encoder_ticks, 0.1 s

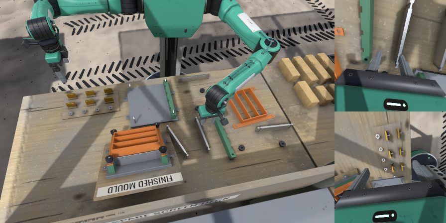R joints 109 72 -90 95 -82 107 -76, 538 -497 277, 0 0 -100, -98 -18 0, 110. L joints 86 28 -88 77 86 -89 -119, 692 156 84, 0 0 -100, 21 -98 0, 44. Torso joints 607. Base. Camera 1188 -58 953, -54 2 -84, 1 100 1
3292,2866,1022,3133,1112,3271,1184,110,3023,2371,1050,2928,3030,1031,696,44,607,0,0,2048

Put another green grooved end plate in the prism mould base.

3293,2866,1022,3133,1113,3271,1184,110,3025,2367,1057,2831,3026,1031,604,44,607,0,0,2048
